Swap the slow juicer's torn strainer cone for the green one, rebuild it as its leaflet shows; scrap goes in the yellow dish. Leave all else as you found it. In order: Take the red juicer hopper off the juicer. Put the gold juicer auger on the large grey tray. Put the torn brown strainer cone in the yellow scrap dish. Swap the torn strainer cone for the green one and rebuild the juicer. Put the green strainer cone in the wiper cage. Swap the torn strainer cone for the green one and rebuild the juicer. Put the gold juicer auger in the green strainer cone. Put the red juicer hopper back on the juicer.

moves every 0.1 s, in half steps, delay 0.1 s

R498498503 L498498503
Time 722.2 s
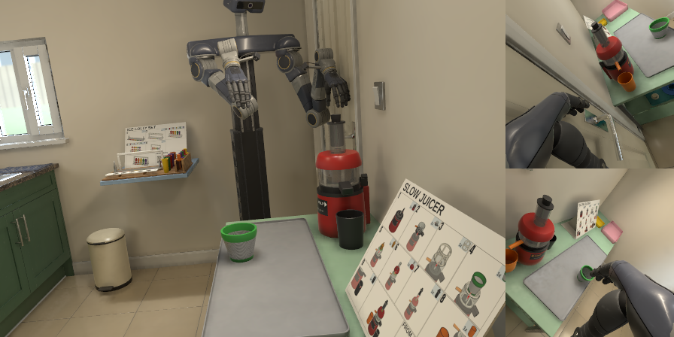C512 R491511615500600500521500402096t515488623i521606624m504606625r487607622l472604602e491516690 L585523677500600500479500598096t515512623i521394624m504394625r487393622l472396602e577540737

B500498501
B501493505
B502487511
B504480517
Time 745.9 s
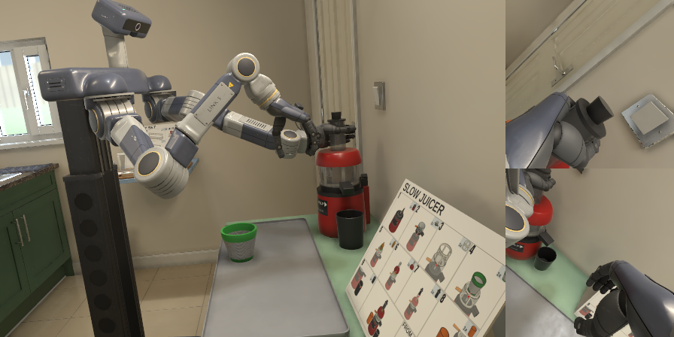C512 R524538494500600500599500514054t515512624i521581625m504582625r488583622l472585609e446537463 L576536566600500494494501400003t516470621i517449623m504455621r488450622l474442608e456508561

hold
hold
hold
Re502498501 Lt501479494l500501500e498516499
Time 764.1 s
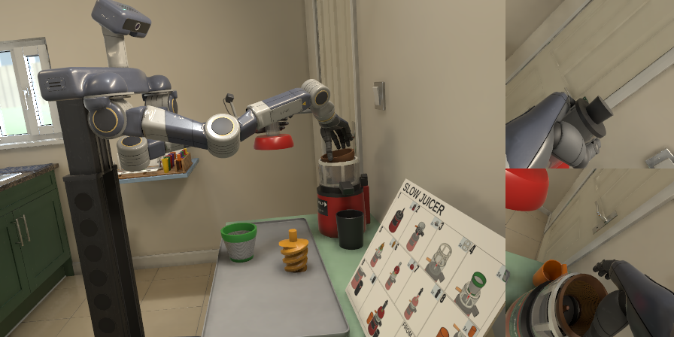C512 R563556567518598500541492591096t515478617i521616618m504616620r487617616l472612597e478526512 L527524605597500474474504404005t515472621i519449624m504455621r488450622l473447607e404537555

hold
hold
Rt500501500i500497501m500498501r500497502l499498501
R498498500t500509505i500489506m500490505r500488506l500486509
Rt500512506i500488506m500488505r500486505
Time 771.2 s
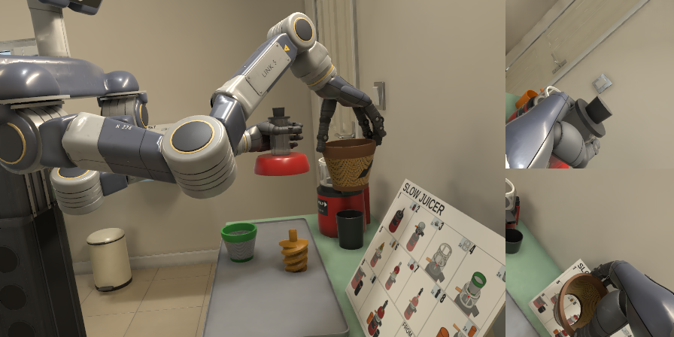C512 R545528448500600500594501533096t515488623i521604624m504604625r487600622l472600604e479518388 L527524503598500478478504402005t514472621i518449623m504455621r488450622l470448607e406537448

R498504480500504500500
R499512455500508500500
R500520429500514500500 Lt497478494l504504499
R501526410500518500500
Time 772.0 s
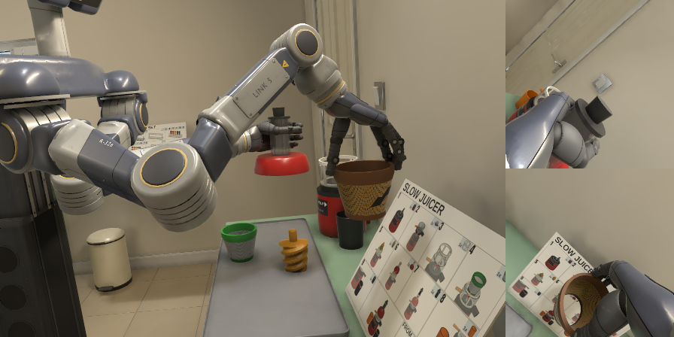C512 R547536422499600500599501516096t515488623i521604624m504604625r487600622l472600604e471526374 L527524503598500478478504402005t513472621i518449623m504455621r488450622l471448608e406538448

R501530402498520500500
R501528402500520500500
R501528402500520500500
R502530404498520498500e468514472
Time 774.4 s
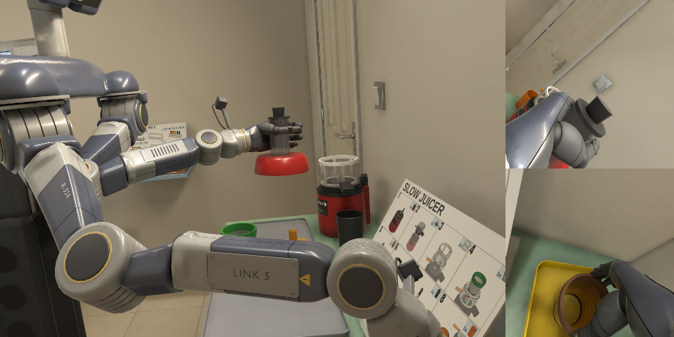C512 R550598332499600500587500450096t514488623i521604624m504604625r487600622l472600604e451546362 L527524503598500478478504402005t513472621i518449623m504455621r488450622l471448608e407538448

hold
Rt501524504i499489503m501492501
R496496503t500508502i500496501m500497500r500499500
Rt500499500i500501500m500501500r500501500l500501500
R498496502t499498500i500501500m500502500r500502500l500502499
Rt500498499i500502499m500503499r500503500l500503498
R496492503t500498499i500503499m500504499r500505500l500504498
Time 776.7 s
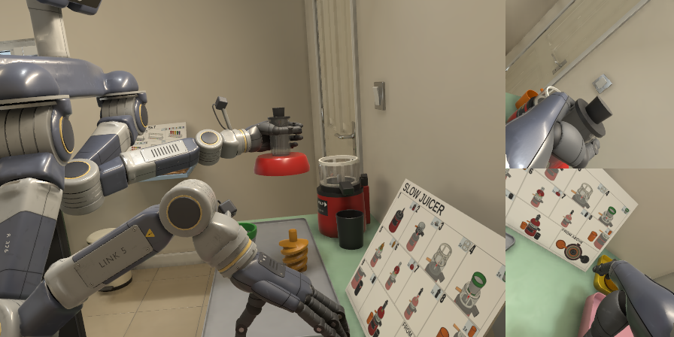C512 R504584377500600499599499490096t515477617i521616620m504617618r487618615l472615595e411570369 L527524503598500478478504402005t513472621i518449623m504455621r488450622l471448608e407538448

R456500600500484502500e484524542
R456500600500486502500e486524543
R456500600502486502500e486522545
R456500598502484500500e486520543
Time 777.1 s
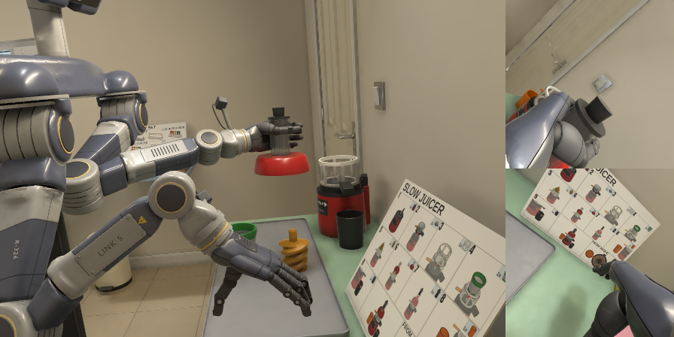C512 R495584399500600500600500501096t515477617i521616620m504617618r487618615l472615595e407575379 L527524503598500478478504402005t513472621i518449623m504455621r488450622l471448608e407537448

R456500598500484500500e487516539
R459500592500486502500e493510528
R467500572500490502500
R475500550500494500500
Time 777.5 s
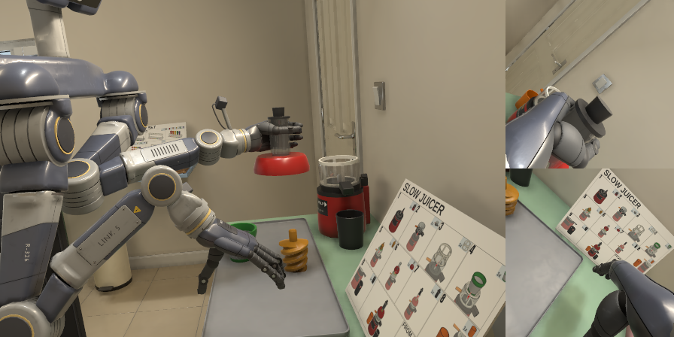C512 R486584419500600500599500512096t515477617i521616620m504617618r487618615l472615595e404579388 L527524503598500478478504402005t513472621i518449623m504455621r488450622l471448608e407537448

R487500527500496500500
hold
hold
hold
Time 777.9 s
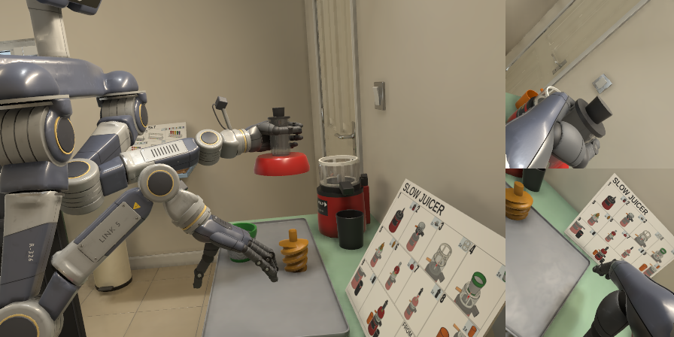C512 R484584424500600500599500514096t515477617i521616620m504617618r487618615l472615595e404579388 L527524503598500478478504402005t513472621i518449623m504455621r488450622l471448608e407537448

B500502500
B499508499
B499518499
B498527498
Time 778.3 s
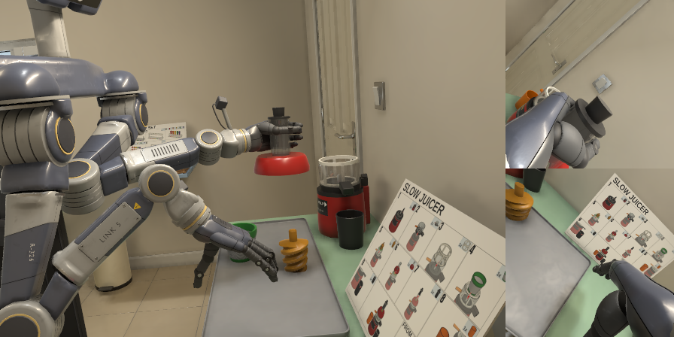C512 R484584425500600500599500514096t515477617i521616620m504617618r487618615l472615595e404579390 L527524504598500478478504403005t513472621i518449623m504455621r488450622l471448608e407537450

B497535498
R497498507 B496543498
R496498503 B496550497
B496556496
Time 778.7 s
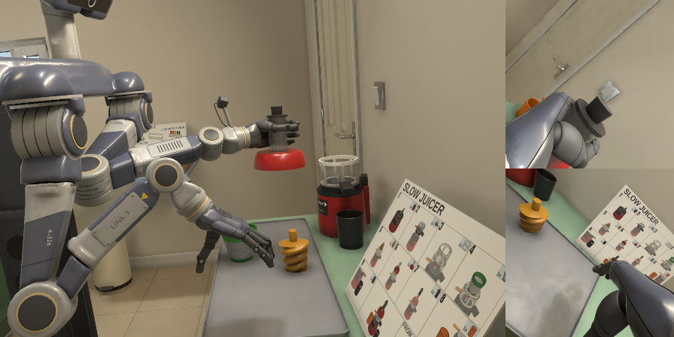C512 R483584442500600500599500513096t515477617i521616620m504617618r487618615l472615595e403579405 L527524522597500478478504403005t513472621i518449623m504455621r488450622l471448608e406538465

B496561496
B495564496
B495566496
B495568496
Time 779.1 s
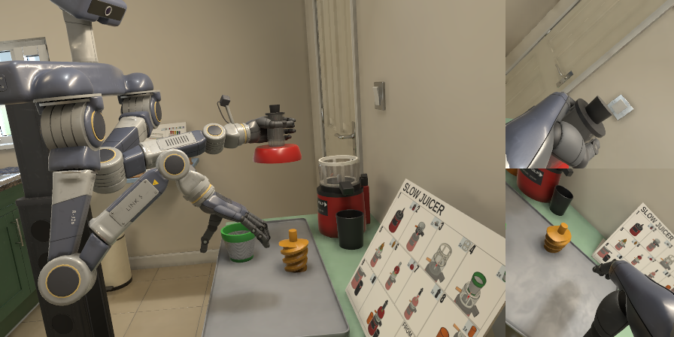C512 R482584468500600500599500512096t515477617i521616620m504617618r487618615l472615595e402579431 L527525547597500476476504403005t513472621i518449623m504455621r488450622l471448608e405538491

B495568496
B494566496
B495563496
Li501514495l502503499 B495559496
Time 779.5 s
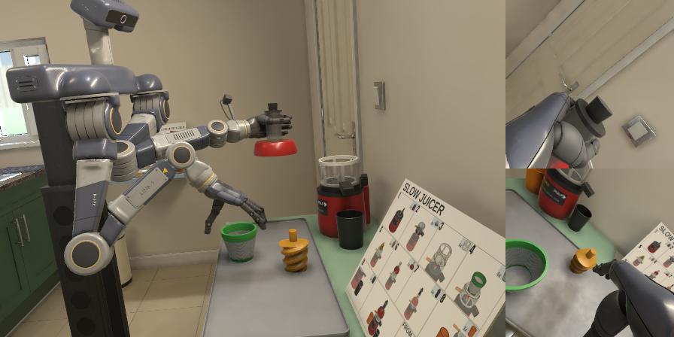C512 R481584497500600500599500511096t515477617i521616620m504617618r487618615l472615595e400579461 L527525576597500475475504403005t513472621i518449623m504455621r488450622l471448608e405537521

B496554496
B496548497
Li503517493 B497541498
B497533498
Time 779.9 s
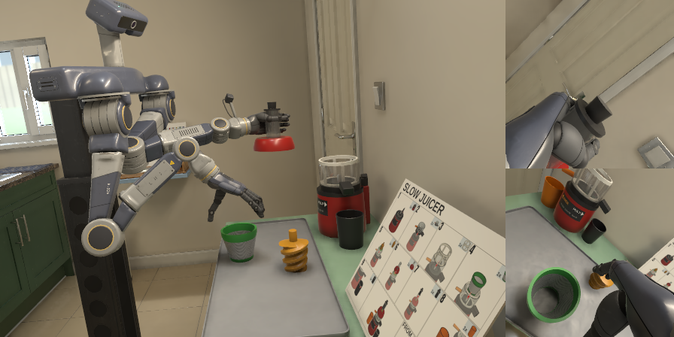C512 R481584520500600500600500510096t515477617i521616620m504617618r487618615l472615595e399579485 L528525598597500474474504404006t513472621i517447624m504455621r488450622l470448608e405538545

B498525498
B499516499
hold
hold
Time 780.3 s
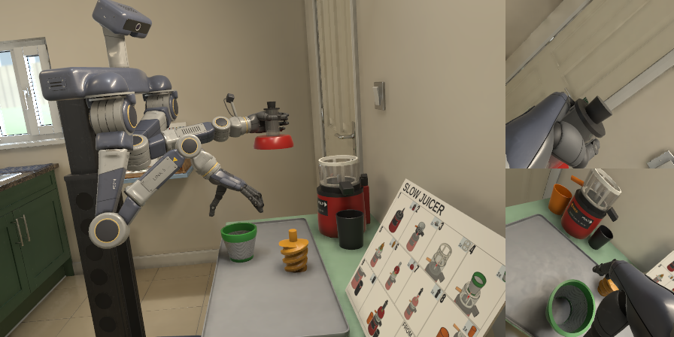C512 R480584529500600499600500509096t515477617i521616620m504617618r487618615l472615595e399579497 L528524607596500474474504404005t513472621i517448623m504455621r488450622l470448608e405538557

hold
hold
hold
hold
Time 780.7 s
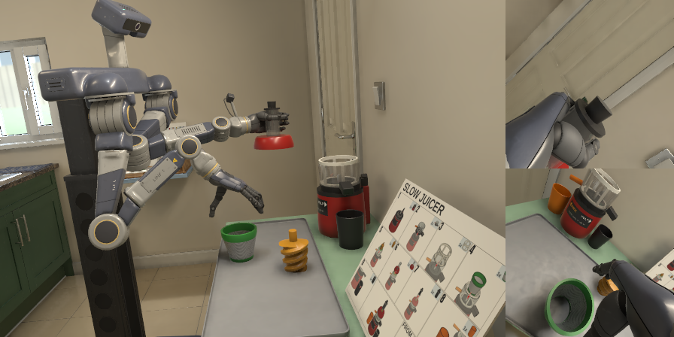C512 R481584528500600500600500509096t515477617i521616620m504617618r487618615l472615595e399579497 L528524605596500474474504404005t513472621i517448623m504455621r488450622l470448608e405537557

R499512506
R500530508
R500544508e487478448
R498550511e495468429
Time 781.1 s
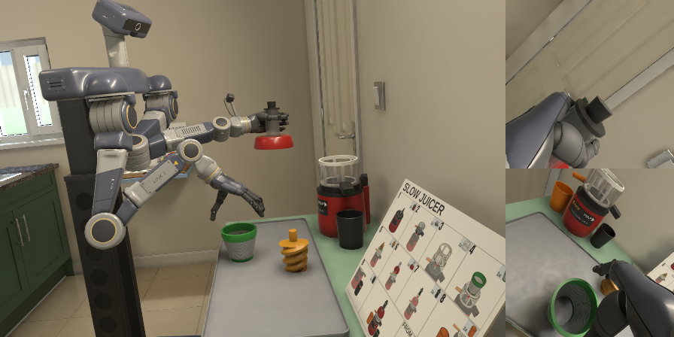C512 R481589529500600500600500509096t515477617i521616620m504617618r487618615l472615595e398578494 L528524606596500474474504404005t513472621i517448623m504455621r488450622l470448608e405537557

R498544507e499468438
R499530502e497478464
R499514502
R499504502 Lt497478494l502503499
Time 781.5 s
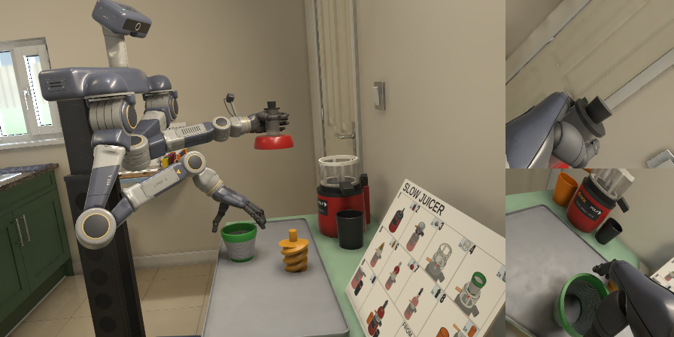C512 R481597530500600500600501509096t515477617i521616620m504617618r487618615l472615595e397572482 L528524606596500474474504404005t513472621i517448623m504455621r488450622l470448608e405537557

hold
hold
Rt500502501i500493503m500497502r500496503l500496503
Rt500512506i500480506m500489507r500488507l500489508
Ri500483504m500489506r500488506l500489507
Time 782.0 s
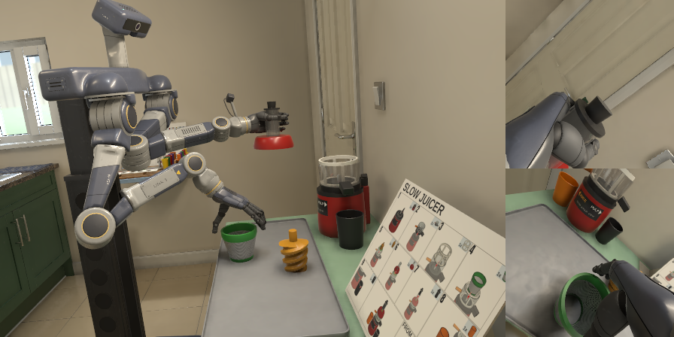C512 R481598530500600500600500509096t515477617i521613621m504617619r487617616l472613596e396571481 L528524606596500474474504404005t513472621i517448623m504455621r488450622l470449607e405537557

Ri500501500m500488504r500488503l500490506
Rt501496497m500488501r500489501l500493504
Rt501508503i500495502m500501500r500495500l500497502
Rt500521505i500486503m500500501
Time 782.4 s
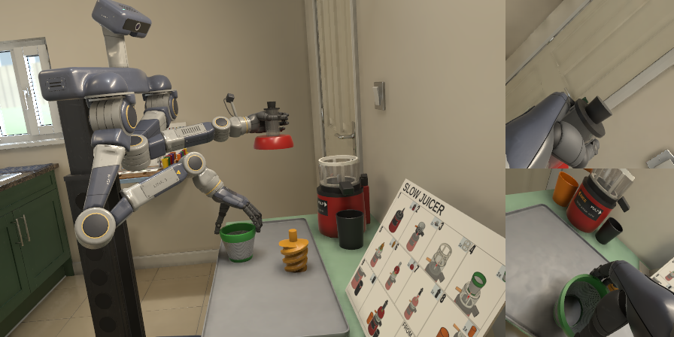C512 R481597530499600500600501509096t515483621i521606624m504603625r487600622l472600604e397572482 L528524606596500474474504404005t513472621i517448623m504455621r488450622l470449607e405537557

Rt500535506i500482503m500498500
R499496502t500537505i499481503m500494500
R499478502t501535505i499479503m500493501r501494501l500499501
R503458503t501533505i499478503m500492502r501493501
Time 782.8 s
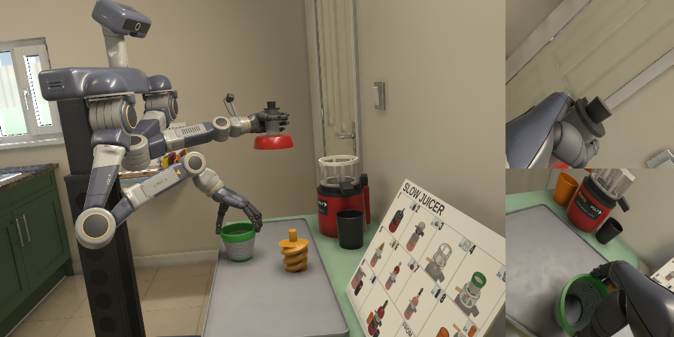C512 R481597530499600500600501509096t514487622i522603625m504604625r487601621l472599605e397572482 L528524606596500474474504404005t513472621i517448623m504455621r488450622l470449607e405537557

R512442507
R517436512m500493501
R522440515498498500500e573514529
R531446517498496500500e596484479
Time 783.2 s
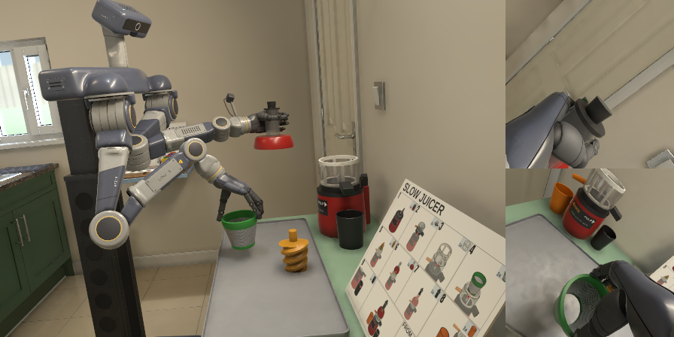C512 R483586531500600500600500509096t514486622i522601625m504603626r487599622l472597606e404576490 L528524606596500474474504404005t513472621i517448623m504455621r488450622l470449607e405537557

R540446519500496498500e605464460
R546442522e610456469
R556434526500496500500e617446480 Li502517493
R561428532500494500500e617438492
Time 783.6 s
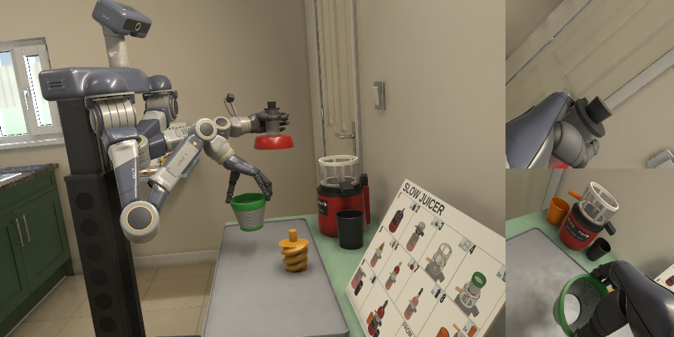C512 R492574535499600499599501512096t514486622i522601625m504603626r487599622l472597606e427570484 L528524606596500474474504404005t513472621i517448623m504455621r488450622l470449607e405537557

R564424534e608434502 Li501515494
R564424534501496498500e595432512 Lt498477494i498509497
R564424534501494498500
R563424532500494498500
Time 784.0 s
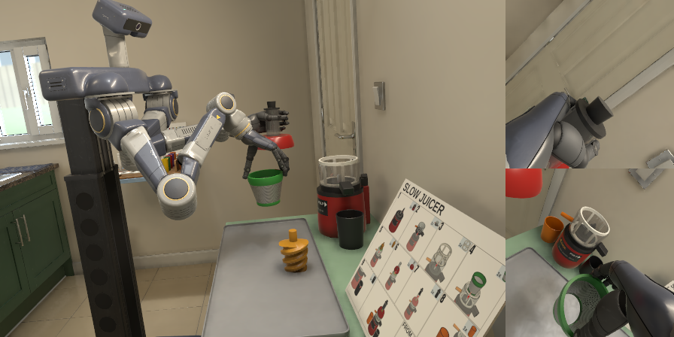C512 R507558542499600500599501516096t514486622i522601625m504603626r487599622l472597606e451555484 L528524606596500474474504404006t513473622i522449624m504455621r488450622l471448608e404537557

R563424530500496498500t501533505i498480503 Lt499477494i499514495
R563428532500496500500
R568434533502494500500
R573442536501494498500 Lt499477494i497513494l502504499
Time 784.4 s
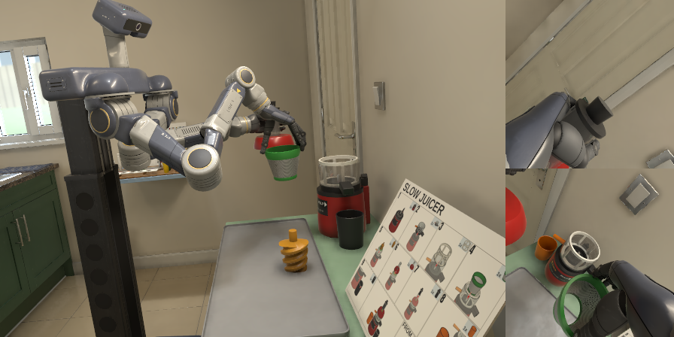C512 R521542548499600499598501519096t515486622i521601625m504603626r487599622l472597606e467540491 L528524606596500474474504404007t513473622i523447625m504455621r488450622l471448608e404537557

R579456538500496498500e539436542
R586472541500496498500e532444546
R590488542499496496500e526460557
R590500542499496496500e522466565
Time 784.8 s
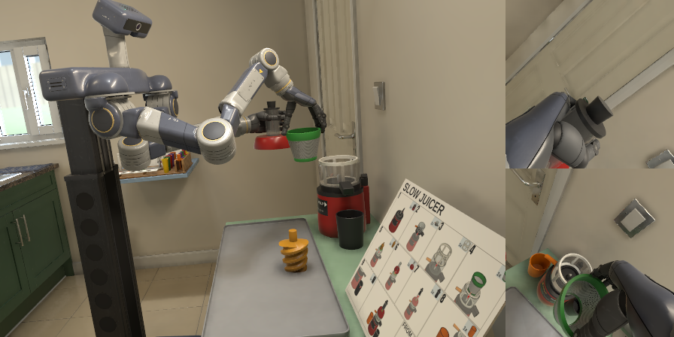C512 R539532557498600500597502524096t515486622i521601625m504603626r487599622l472597606e475526501 L528524606596500474474504404006t513473621i522449623m504455621r488450622l471447608e404537557

R589506542500496498500 Lt500477494i498511496
R579506536501496498500
R558506527t500532505m501494501r500494501
R537504516499498496500
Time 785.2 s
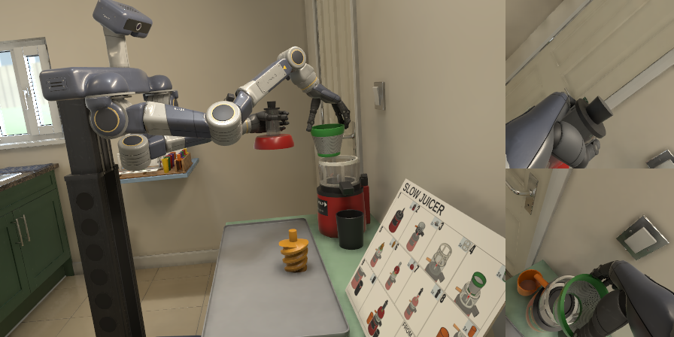C512 R559533566498600500596502527096t515486622i521601625m504603626r487599622l472597606e480517515 L528524606596500474474504404006t514473621i522448624m504455621r488450622l471448608e404537557

R515502504
R502500500
Li498513495l503504499
Rt499531505
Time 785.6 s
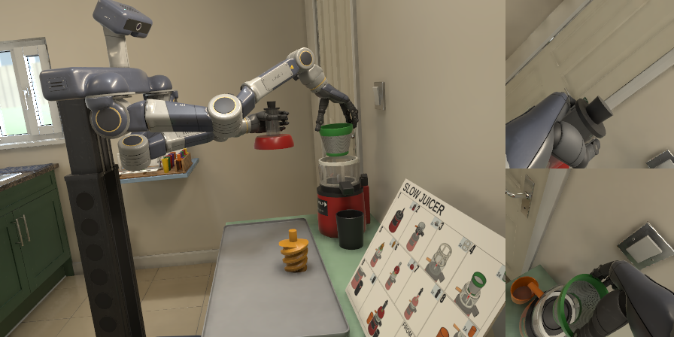C512 R564533568499600500596501528096t515486622i521601625m504603626r487598622l472597606e480514520 L528524606596500474474504404006t514472621i521448624m504455621r488450622l471448608e404537557

hold
Li500515493
R500516500496500501500
R502540501493500504500
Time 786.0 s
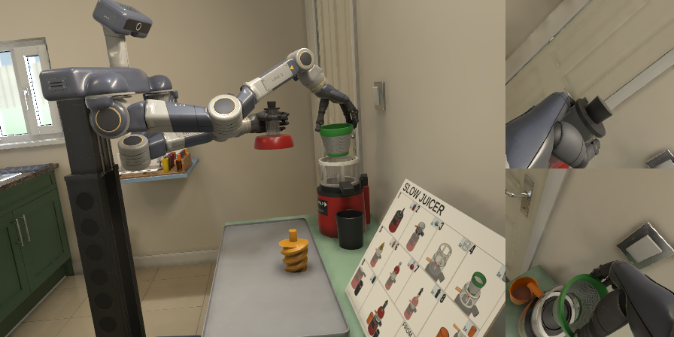C512 R564533568500600500596500528096t515486622i521601625m504603626r487598622l472597606e480514520 L528524606596500474474504404006t514472621i518448624m504455621r488450622l471448608e404537557

R501564504493500506500
R499578504
R499572502
R498552499
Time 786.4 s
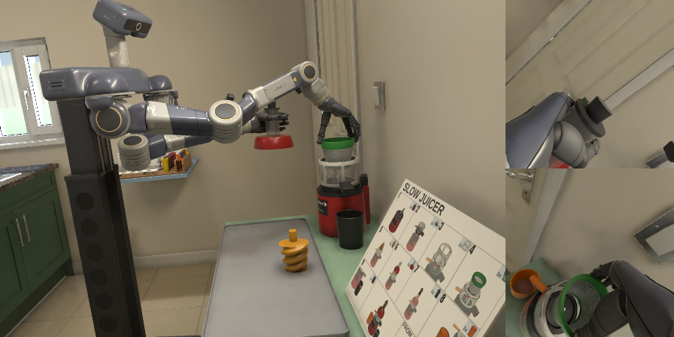C512 R565547568497600495596505528096t515486622i521601625m504603626r487598622l472597606e480519522 L528524606596500474474504404004t514472621i517450622m504455621r488450622l470449608e404537557

R496534499
R496524501
R496512501t499530505r501495501
hold
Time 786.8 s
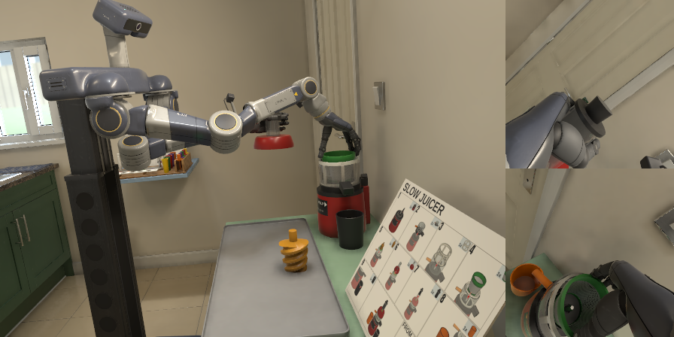C512 R565556568497600496596504528096t515486622i521601625m504603626r487598622l472597606e479525521 L528524606596500474474504404004t514472621i517450622m504455621r488450622l470449608e404537557

hold
Rt499525505i499482503r501496501
R498500500t499510503i500493502m500498501r500498500
Rt500499500i500501500m500501500r500501500
Rt500499500i500502500m500502500r500502500l500502499 Lt498478494i502512496
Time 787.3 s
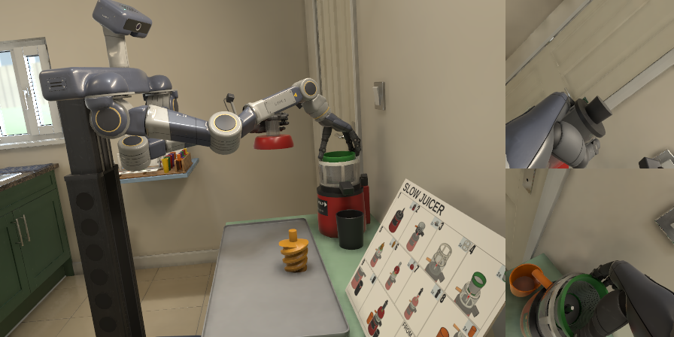C512 R565556568498600496596504528096t514485622i521601625m504603626r487598622l472597606e478525521 L528524606596500474474504404004t514472621i517450622m504455621r488450622l470449608e404537557

Rt501498499i500503499m500504499r500504500l500503499
R496498499t500497498i500503499m500505498r500504500l500504498
R496484499t500493495i500511494m500509495r500512496l500510494
R498468500t500497497i500513493m500508495r500511495 Li502515494
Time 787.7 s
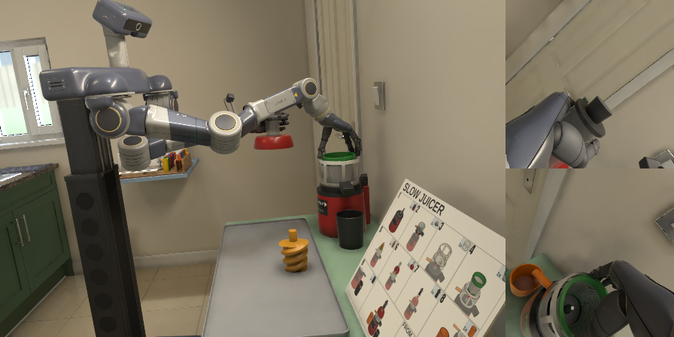C512 R565556568497600496596504528096t515482621i521604625m504607625r487602622l472600605e479525521 L528524606596500474474504404006t513472621i517448623m504455621r488450622l470449608e404537557

R499460502t501500500i500510495m500505498
R496466501t498502501i500505497m500501500l500504497
R496480501r501501500l500504497
Rt501500500
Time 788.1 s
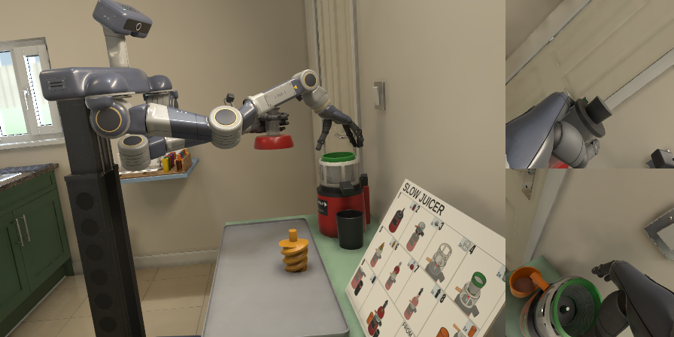C512 R565549568497600496596504528096t514480619i521612621m504614621r487613617l472607600e479521522 L528524606596500474474504404005t513472621i517449623m504455621r488450622l470449608e404537557

R496498501
Rl499504497
hold
R495498497t500505503i500493503m500496503r500496502l499493505
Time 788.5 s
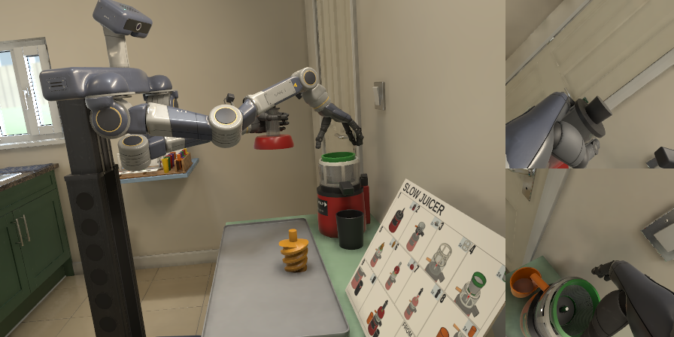C512 R565548568497600496596504528096t515480619i521612622m504614621r488614618l472610599e479521522 L528524606596500474474504404005t513472621i517449623m504455621r488450622l470449608e404537557

R485498481500502500500t500513505i500482504m500488504r500488504l500486508e500506475
R470498462500504500500t500513505m500487503r500488503l500488507
R454496439500506500500t500512502m500488501r500491502l500491504
R442496424502506500500i500490500m500487501r500488500l500489503
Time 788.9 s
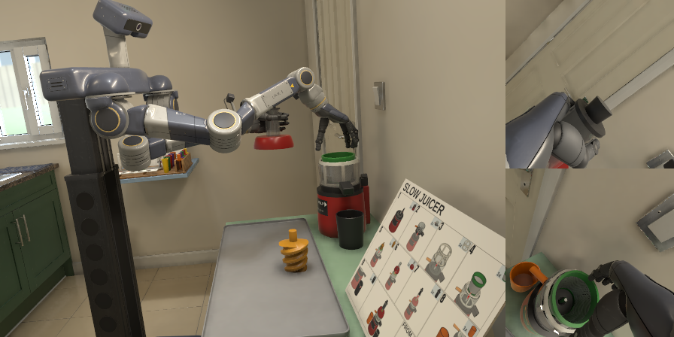C512 R561548563497600496597504526091t515492624i521594626m504601625r488602621l472595607e479523516 L528524606596500474474504404005t513472621i517449623m504455621r488450622l470449608e404538557

R436500417502508500500i500489500m500487500r500487500l500490502
R436506415500508500500t500507500i500491500m500488500r500488500
R439518418500508500500t500514501i500497500m500495500r500495500e456548428
R440532422502510500500t500512500i500498500m500495500r500495500e449552434
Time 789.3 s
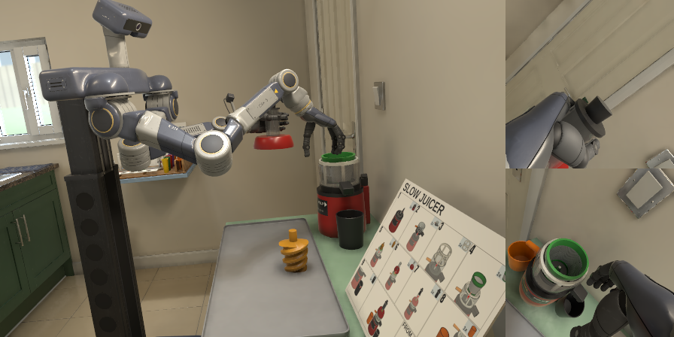C512 R547549544498600497598502520069t515501624i521583626m504586625r488587621l472585609e472535499 L528524606596500474474504404005t513472621i517449623m504455621r488450622l470449608e404538557

R443548425502512500500t500507500i500496499m500498499r500496500
R446558429500512500500t499500500i500499500m500498500
R449564434500510500500t500506500i500497500m500498500
R452568438500510500500t500501500i500502500m500499500
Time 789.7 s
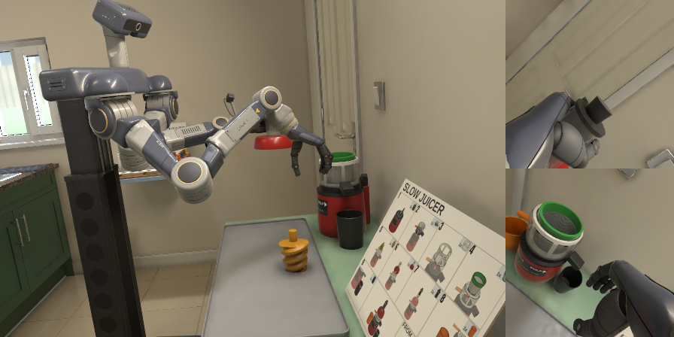C512 R535560528499600498599501512057t515510625i521581625m504583625r488583621l472585609e459548486 L528524606596500474474504404005t513472621i517449623m504455621r488450622l470449608e404538557

R452568438502510500500
R452568438502508500500
R452566440500506500500e418548493 Lt497478494i502516494l503503499
R455560443500504500500
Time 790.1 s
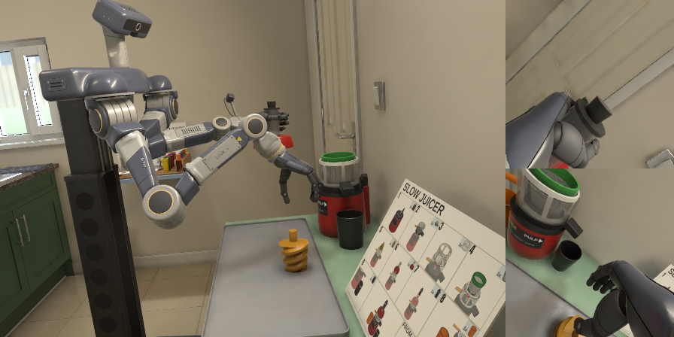C512 R525576514500600500600500505056t515511624i521582625m504582625r488583621l472585609e441563483 L528524606596500474474504404005t513472621i518449623m504455621r488450622l470449608e404538557

R464546453 Li500513495
R474530469 Lt499476494i496507498
R486514487 Li496508497
Li498512495
